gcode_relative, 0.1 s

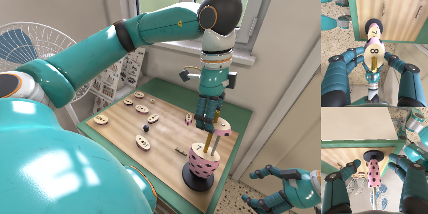R 428 -180 122, -10 55 -83, -98 -19 0, 64, tips 0 -41 145, 12 40 147, -12 40 147. L 406 -20 301, 4 -16 -99, 99 14 2, 43, tips 0 30 145, 12 -30 146, -12 -31 146. Base. Camera 118 -119 564, 55 55 -63, 71 -71 -1

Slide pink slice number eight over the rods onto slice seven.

T1 G91 G1 X0.0 Y0.0 Z0.0 A0.0 B0.0 C0.0 S64.6
T2 G91 G1 X0.2 Y0.7 Z-8.9 A-3.2 B-0.5 C0.0 S28.4
